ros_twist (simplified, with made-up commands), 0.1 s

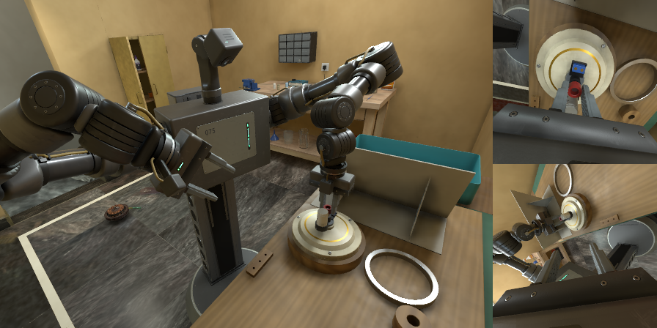R 411 -179 375, 0 71 -71, 0 -71 -71, 56. L 440 145 162, 0 0 -100, 96 29 0, 24. Base. Camera 787 -345 634, -75 46 -48, 56 83 -7

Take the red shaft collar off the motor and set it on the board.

right_twist: {linear: {x: 0.000, y: 0.000, z: 0.000}, angular: {x: 0.00, y: 0.00, z: 0.00}}
right_gripper: {position: 0.056}
left_twist: {linear: {x: 0.000, y: 0.001, z: 0.079}, angular: {x: 0.00, y: 0.00, z: 0.00}}
left_gripper: {position: 0.000}
cmd_vel: {linear: {x: 0.000, y: 0.000}, angular: {z: 0.00}}
